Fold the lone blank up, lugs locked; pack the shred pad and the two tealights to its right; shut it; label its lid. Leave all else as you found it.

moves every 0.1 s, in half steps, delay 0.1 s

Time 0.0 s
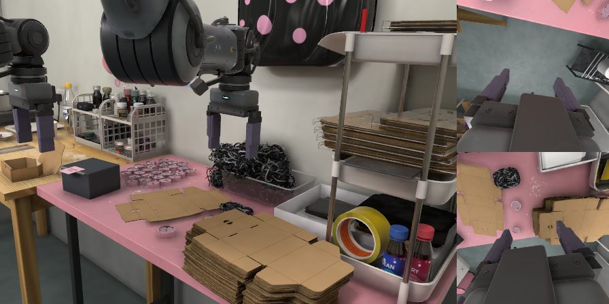C515 R506554449500600500576500435094e482498361 L402554445500600500576500435094e359505366

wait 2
R503496506502500496500
R507488513505498491500
R512482523507498487500
R515476531510498481500
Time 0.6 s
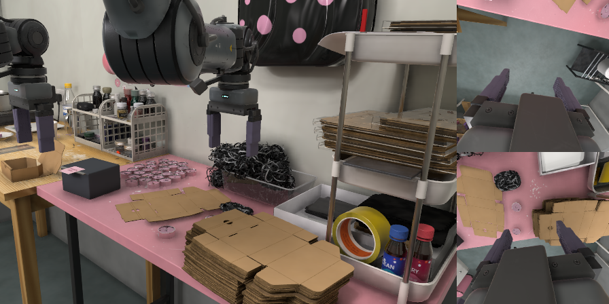C515 R506553450503600502577499436094e483498361 L402554445500600500576500435094e359505366

R516468537514496477500
R514466541516494474500e536490500
R508464543518492474500e544486502
R504464542520490474500e546486499
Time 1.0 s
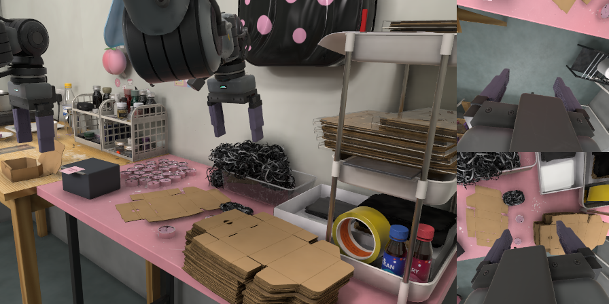C515 R509547458520597511578492438094e489497362 L402554445500600500576500435094e359505366

R496470539522488474500e548484499
R487478533522486476500e552482497
R481486528520480478500e556476498
R475486531518466480500e560466502
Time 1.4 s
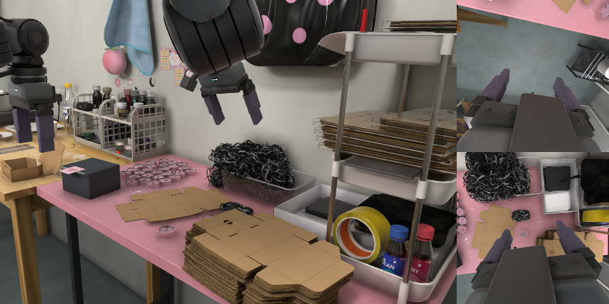C515 R508540467538587531581484444094e503491362 L402554445500600500576500435094e359505366

R462474544518444482500e567452509
R451460553513424485500e570436519
R446458545504414483500e565426526
R448464523496412484500e561420524
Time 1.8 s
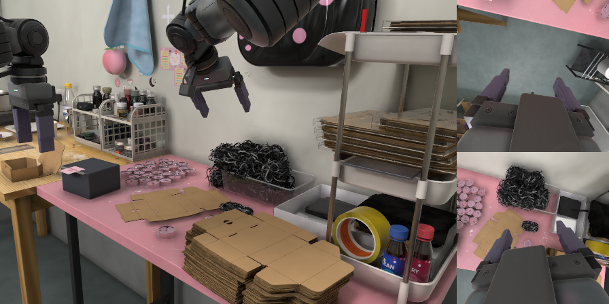C515 R499534476529577556596476483094e518478365 L402554445500600500576500435094e359505366

R457480494486416485500e556418519
R473492467479422486500e550416515
R492500442471428489500e545412512
R513504424465436489500e543412506
